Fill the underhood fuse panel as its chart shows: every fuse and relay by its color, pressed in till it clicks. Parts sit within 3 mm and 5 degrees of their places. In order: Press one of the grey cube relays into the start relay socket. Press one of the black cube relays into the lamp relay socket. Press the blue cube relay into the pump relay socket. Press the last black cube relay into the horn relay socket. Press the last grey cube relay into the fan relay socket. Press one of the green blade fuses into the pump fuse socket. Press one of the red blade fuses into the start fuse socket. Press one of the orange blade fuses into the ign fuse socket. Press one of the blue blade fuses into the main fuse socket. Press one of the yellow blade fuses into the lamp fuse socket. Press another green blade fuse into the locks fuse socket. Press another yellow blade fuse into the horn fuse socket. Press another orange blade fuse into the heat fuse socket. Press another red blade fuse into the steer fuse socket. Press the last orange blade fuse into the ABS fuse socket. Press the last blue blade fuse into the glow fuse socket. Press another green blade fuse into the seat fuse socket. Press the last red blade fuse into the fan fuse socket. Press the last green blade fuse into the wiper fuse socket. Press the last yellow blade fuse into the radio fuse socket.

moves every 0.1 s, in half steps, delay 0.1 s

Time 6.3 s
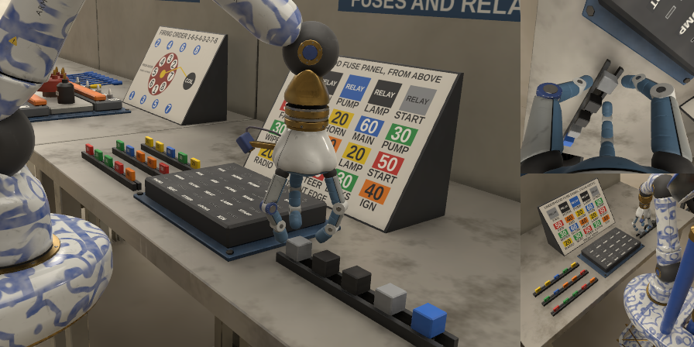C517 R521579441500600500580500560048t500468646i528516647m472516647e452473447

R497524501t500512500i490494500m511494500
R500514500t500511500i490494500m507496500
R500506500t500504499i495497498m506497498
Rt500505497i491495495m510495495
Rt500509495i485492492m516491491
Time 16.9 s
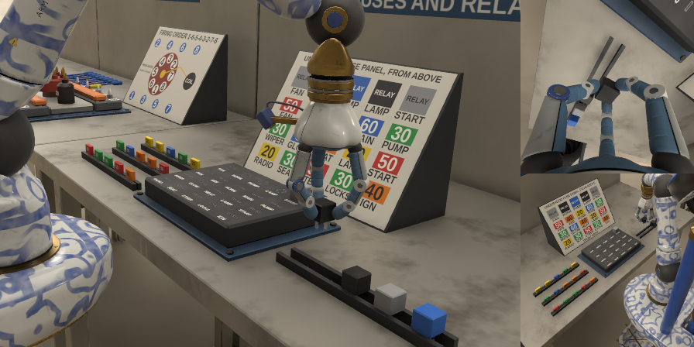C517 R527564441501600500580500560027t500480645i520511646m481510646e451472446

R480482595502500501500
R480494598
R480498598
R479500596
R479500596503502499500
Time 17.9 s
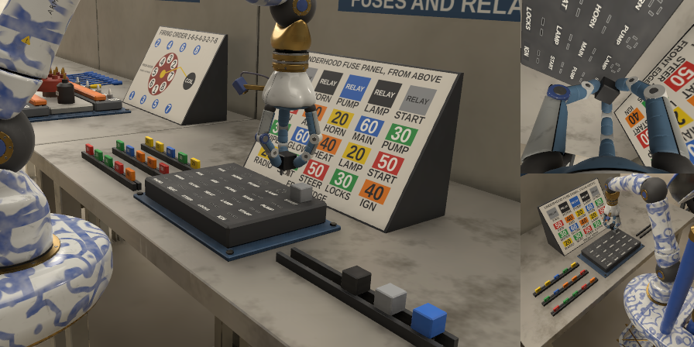C517 R516565490500600501581499559027t500480645i520511646m481510646e446472460

R496526517
R498516506501500498500
R500508500
Rt500509496i484494493m516494492
hold
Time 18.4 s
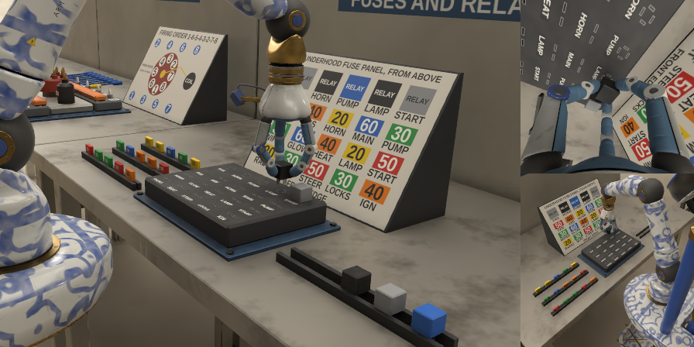C517 R516569492501600501581498559027t500480645i520511646m481510646e447473461

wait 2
R500506500500498500500
R500514500499496502500
R501516498
R501514498
R500512500
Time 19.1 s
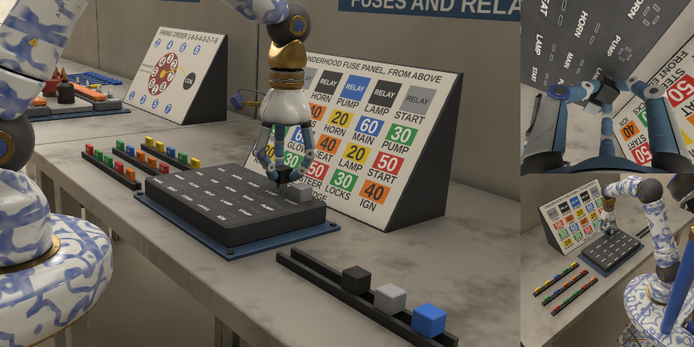C517 R516572492500600501580499560027t500480645i520511646m481510646e449473462

R500512500
R500508500
hold
hold
R500510500t500515493i476489487m524489487
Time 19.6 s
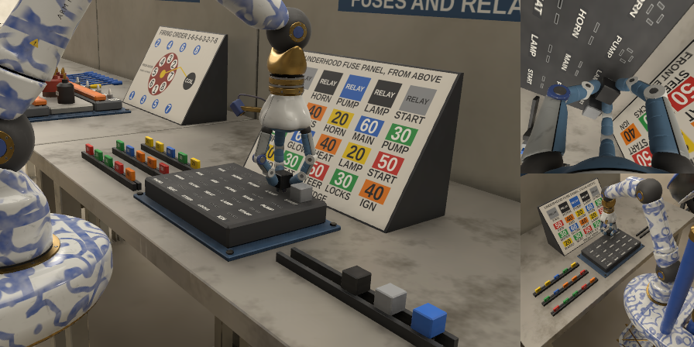C517 R516573492500600501580499560027t500480645i520511646m481511646e449474462

R500518500t500520490i471486481m529486481
R500524500i470485481m530486481
R500528500m530486481
hold
R502514501t500520489i472484482m528484482
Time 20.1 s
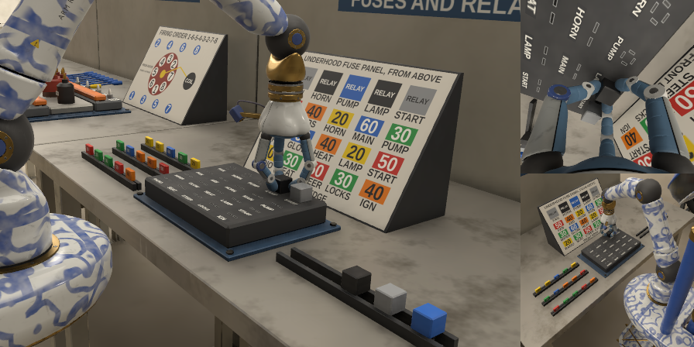C517 R516576492501600501580499560025t500482644i519511645m482510645e450474463

R502506501
R502498501
R502496501
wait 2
R501498498t500511495i485492492m515492492
R501500498t500501500i499500500m501500500
Rt500499500i501500500m499500500
Rt500499500i501500500m499501500
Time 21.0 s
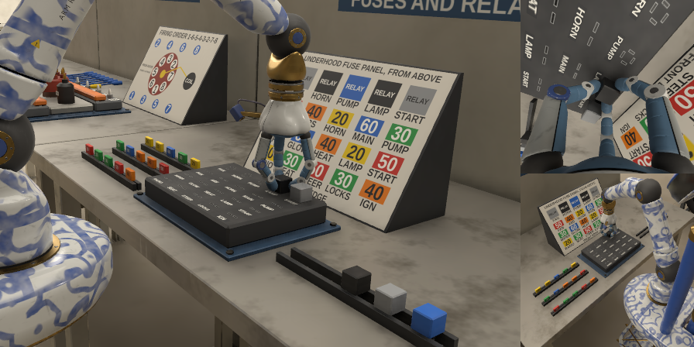C517 R516576492500600501580499561029t500479645i521511646m480511646e450474462

Rt500498500i501501500m499501500
R500500500t500498500i501501500m498501500
R500496500t500493500i504503500m495503500
R500490500t500493501i505504501m493504501
R500476500i503503501m494504501
R502462494t500496501i502502501
R512460467t500496500i502502500m498502500
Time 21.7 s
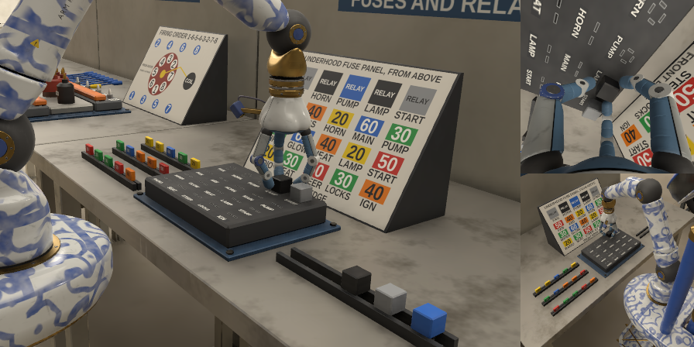C517 R516572492500600501580499560043t500471646i526515646m474515646e448473461

R525468437t500497500
R535482415
R540492404
R539498399
R538500400
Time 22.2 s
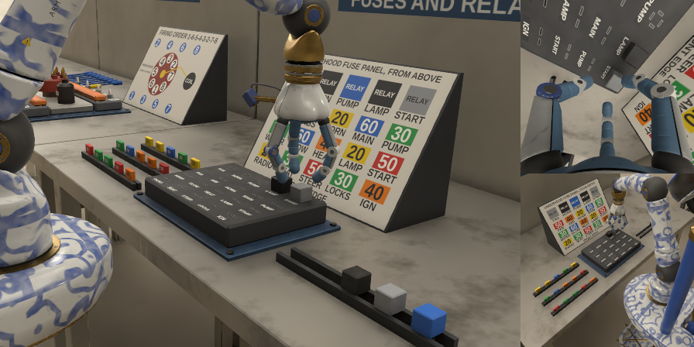C517 R524566472500600501580499561048t500468646i528516646m472516646e451473454

R540500401
R540500401
R540500401
R541500400
R541500400
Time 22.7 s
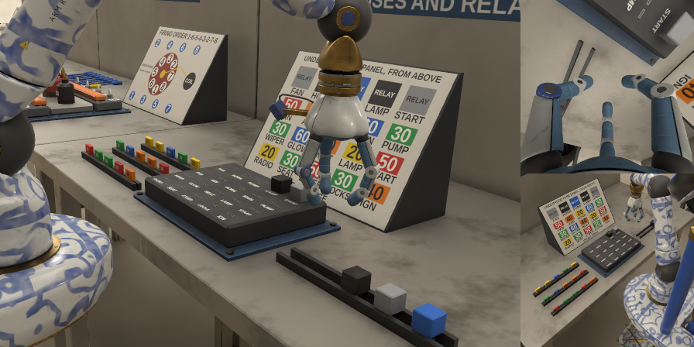C517 R535566446500600501580499561049t500468646i528516646m472516646e459477447

R540500401
R540500401497500501500
R540500401
R540500401
R538502400
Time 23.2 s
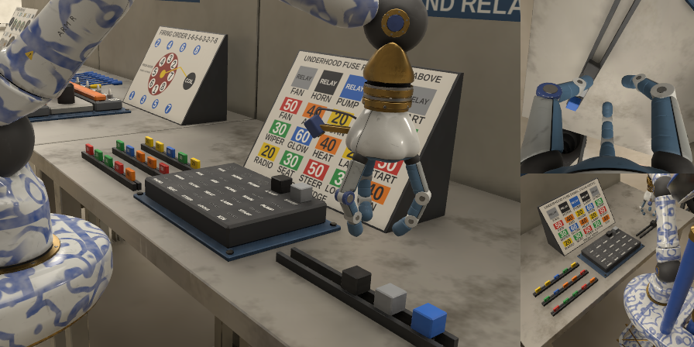C517 R546566419499600501580500561049t500468646i528516646m472516646e470486436

R538506403
R536512411
R528522430
R518528455
R510526478
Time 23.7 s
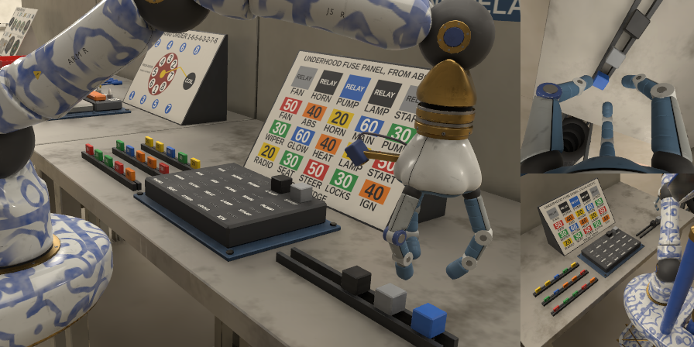C517 R554570396499600501580500561049t500468646i528516646m472516646e480499425

R503520492
R501512498
hold
hold
hold
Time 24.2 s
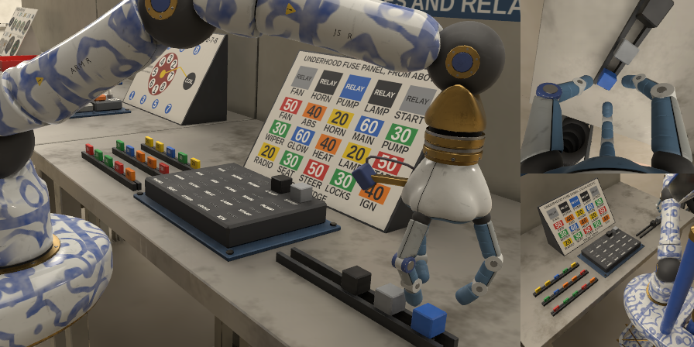C517 R555574394500600500580500561049t500468646i528516646m472516646e480501424

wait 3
R499500502
hold
hold
R500498500
hold
R500502500
R500512500500502500500
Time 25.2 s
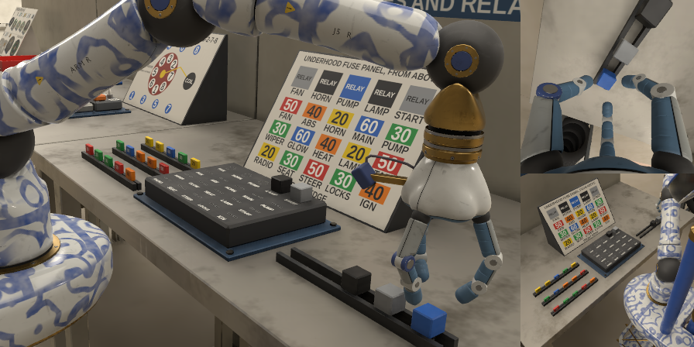C517 R555574395500600500580500561049t500468646i528516646m472516646e480500424

R500522500
R499530497
R499534497t500502500i498499500m501499500
R500530500t500508500i493496500m506496500
R499524502t500511500i490494500m509494500
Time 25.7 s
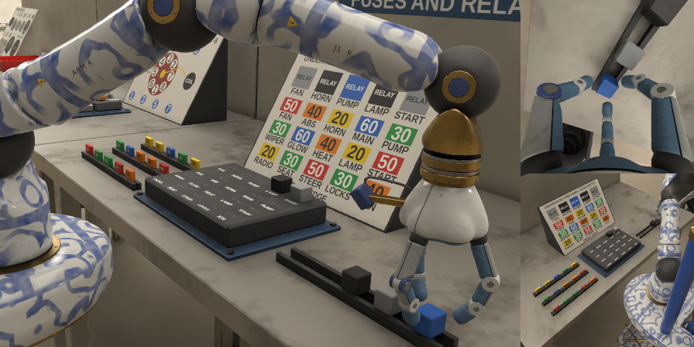C517 R555582394500600500580500560041t500473646i525514646m475514646e481502424

R500514500t500511500i490494500m510494500
Rt500501499i498499499m502499499
Rt500504498i493496497m507497497
Rt500509495i487493493m513493493
R500500500t500512495i484491492m515492492
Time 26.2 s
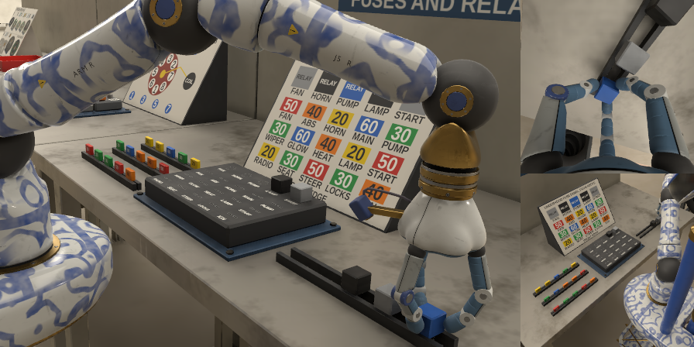C517 R555583394500600500580500560028t500479645i520510646m480511645e482503424

Rt500510496m515492493
Ri485493493
Rt500507497i488494494m512494495
R500498500t500505498i490496496m509496497
R500488500
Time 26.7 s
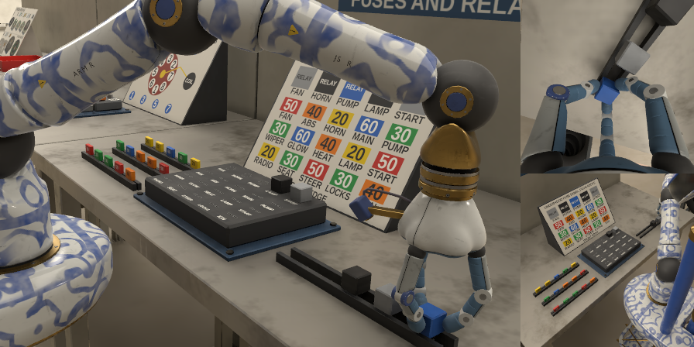C517 R555583394500600500580500560027t500480645i519510645m480511645e482503424

R499474502
R497452505m510495496
R494436513
R484426535
R474428560
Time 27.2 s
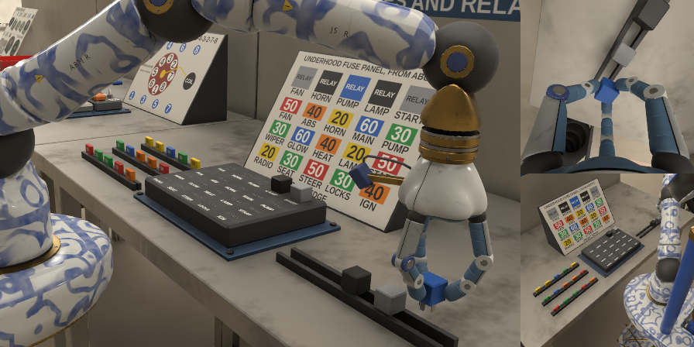C517 R554570398500600500580500560028t500479645i519511646m480511646e478496426

R464444582t500506498i489495496m512495495
R458466595t500507497i488494494m513494494
R456484601t500509496i486493493m515494493
R455494603i485493493m515493493
R455498603502500501500
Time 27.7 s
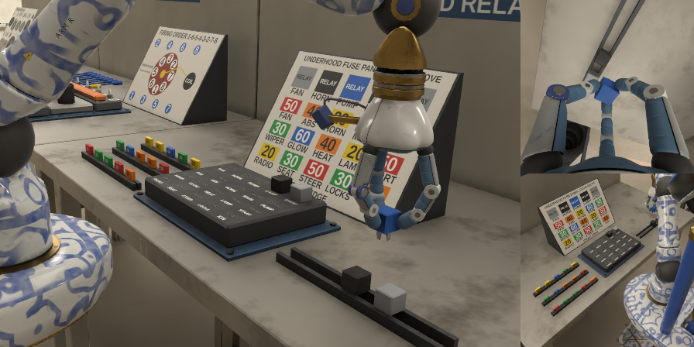C517 R542561425501600500580500560027t500480645i519510645m480511645e465481439

R455500603
R455500603
R455500603
R457498601
R457498601502500501500
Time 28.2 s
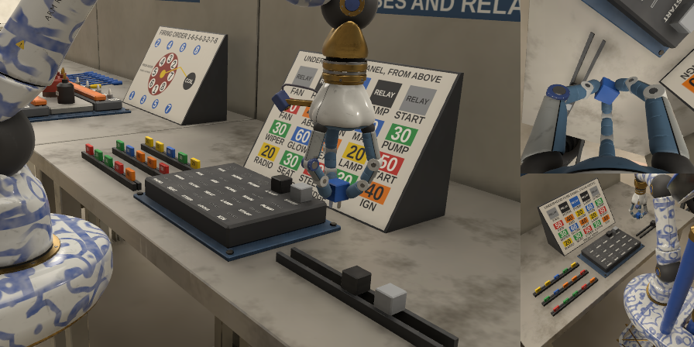C517 R531561450501600500580500560027t500480645i519510645m480511645e453473449

R455498603
R455500603
R457500601
R457500601
R455500603
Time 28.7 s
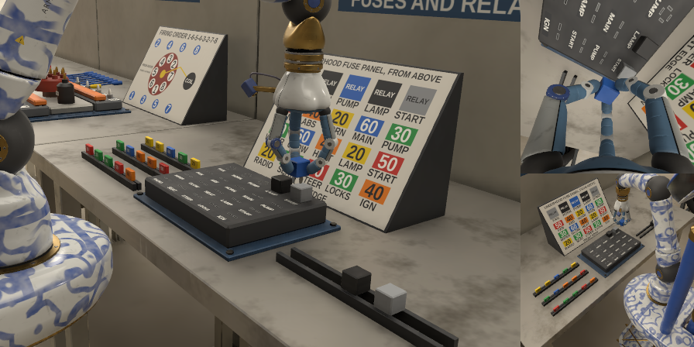C517 R519561478500600500580499560027t500480645i519510645m480511645e445470455

R457500601503500499500
R459506598m516494493
R464514586
R473524562
R485530536
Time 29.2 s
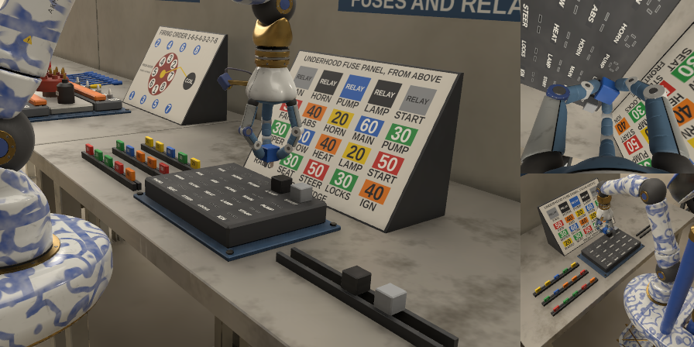C517 R509565501501600501580499560027t500480645i519510645m481511645e443471462

R493526514
R497518505
R500510500
hold
hold
